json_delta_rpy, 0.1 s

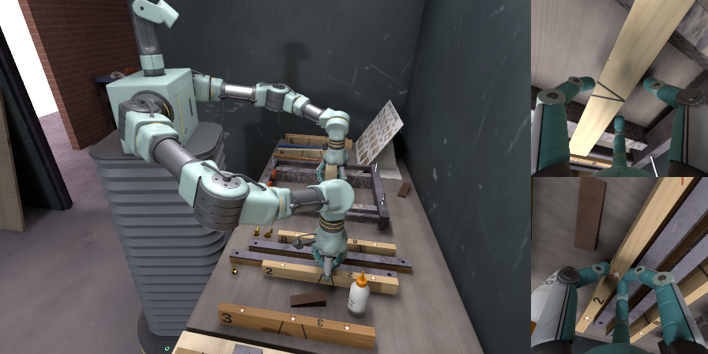R 532 -359 52, 1 0 -100, 23 97 0, 16, tips 0 -23 146, 9 10 142, -6 10 143. L 629 70 85, 4 2 -100, 68 74 4, 79, tips 0 47 147, 42 -24 147, -41 -23 146. Base. Camera 391 -948 663, -3 88 -48, 100 2 -3

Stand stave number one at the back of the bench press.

{"right": {"position": {"x": -0.7, "y": -0.1, "z": 15.3}, "grip": 0.00}, "left": {"position": {"x": -1.2, "y": 0.1, "z": 2.0}, "rotation": {"roll": -0.8, "pitch": -3.4, "yaw": -0.1}}}
